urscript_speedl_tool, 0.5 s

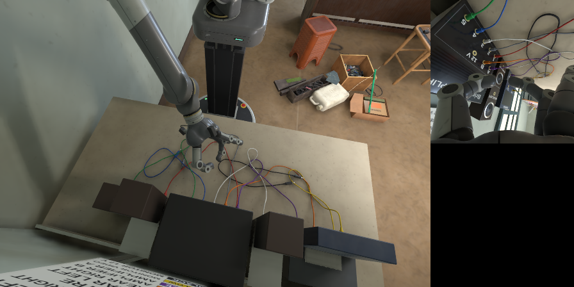R 0 664 240, 36 75 -56, 61 26 75, 22, tips 0 -24 158, 30 125 157, 0 22 160, -30 123 159. Base. Camera 863, 0 90 43, 100 0 0

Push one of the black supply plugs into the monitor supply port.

speedl(in_tool([-0.104, 0.093, 0.081, -0.33, -0.06, -0.29]), a=5)
rq_move(217)
set_thumb([0.000, 0.000, 0.000])
set_index([0.000, 0.000, 0.000])
set_middle([0.000, 0.000, 0.000])
set_ring([0.000, 0.000, 0.000])
set_base([0.000, 0.000, 0.000])
